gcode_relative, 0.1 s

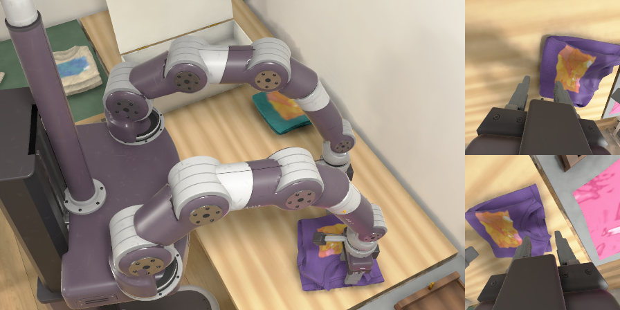R 512 -142 92, 0 7 -100, -10 -99 -7, 49. L 520 61 85, -1 -11 -99, -5 -99 11, 50. Base. Camera 138 -733 1313, 10 62 -78, 99 -16 0

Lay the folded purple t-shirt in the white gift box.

T1 G91 G1 X0.5 Y3.2 Z-6.6
T2 G91 G1 X0.4 Y-0.9 Z-4.4 A0.0 B0.0 C0.0 S47.2
